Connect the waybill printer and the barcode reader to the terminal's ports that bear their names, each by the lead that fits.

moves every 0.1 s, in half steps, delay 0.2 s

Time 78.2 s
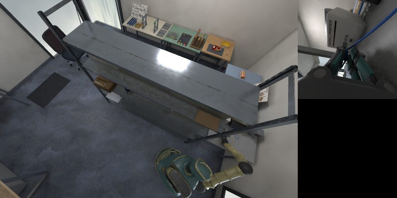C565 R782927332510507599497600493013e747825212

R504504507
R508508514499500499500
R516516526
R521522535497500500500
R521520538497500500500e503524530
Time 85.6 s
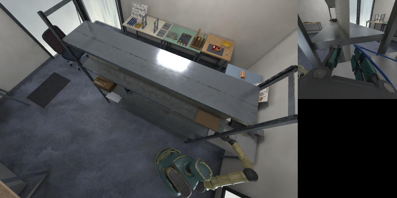C565 R751917311423519560563529572034e754825197

R496516455514466477500e505504493
R497514459511470479500e505504493
R500512465508474482500e503502494
R503510470506480486500e502500496
R501506477505484490500e500500497
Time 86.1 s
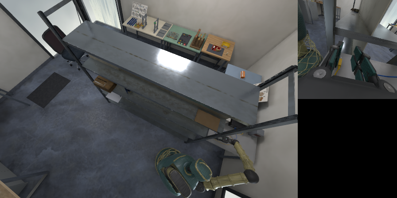C565 R749921298413533537541506591034e755826194

R501504486503490494500
R500502494502494496500
R500500497
hold
hold
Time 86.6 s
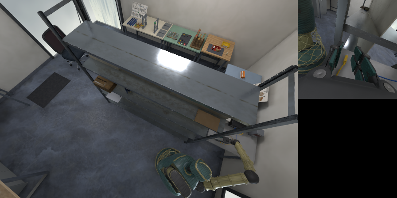C565 R749923293412538529531500595034e755826193

hold
R496510504500500500488
R491520508500502500500
R488530511
R488532511500502500500
R491530508
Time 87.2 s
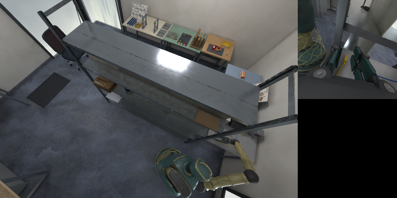C565 R748925294412538530532500595023e756827194

R497524503
R499516499
R499510499
hold
hold
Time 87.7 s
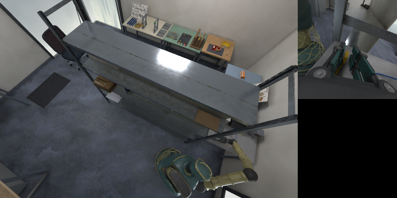C565 R747932295412538530533500594022e758831197

R500500500500500500478
hold
hold
hold
hold
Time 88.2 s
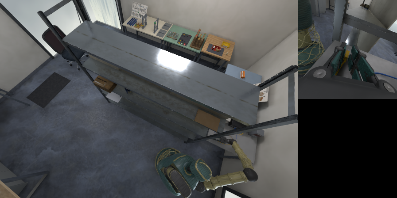C565 R747933295412538530533500594010e758831197

hold
R506484500
R513470499
R527458497499504496500
R543458496498508489500
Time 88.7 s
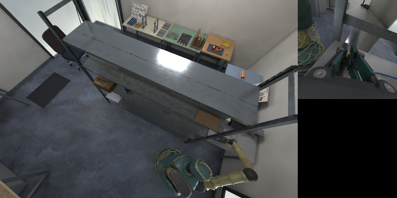C565 R747932295412537530533500594010e758831197

R558470495497512479500
R567486493497518470500
R570494493497520467500
R571494492497520467500
R572496493497520467500
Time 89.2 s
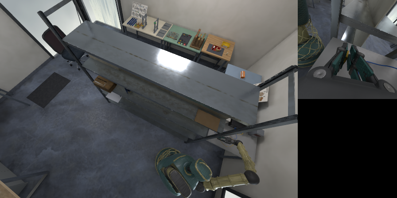C565 R760924294422550537541496591010e753822192

R572496493497520467500
R574496492497522467500
R574496492500522467500
R572498493501522466500
R574498492501522466500
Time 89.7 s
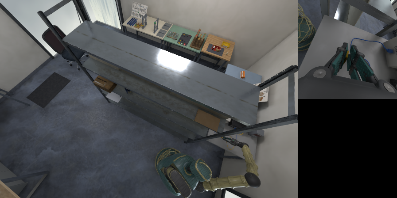C565 R780922292448570548555484582010e745813189

R572498493503520468500
R572498493504520466500
R574500492504520466500
R574498492506520468500
R574500492508520468500
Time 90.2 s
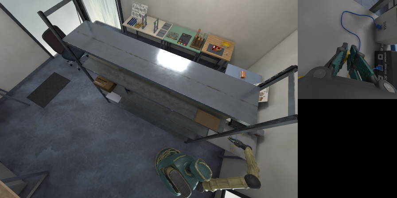C565 R800922290481580557562464570010e740808187

R574500492510520466500
R574500492510520466500
R572500493510520466500
R574502495513518467500
R575502493514518468500
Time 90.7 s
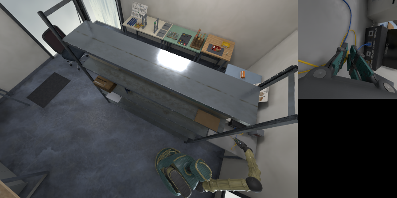C565 R821921288515576564559441555010e742809181

R575502490514516468500
R574502492516516467500
R572502493518514467500
R574504492518514467500
R575504490518514467500
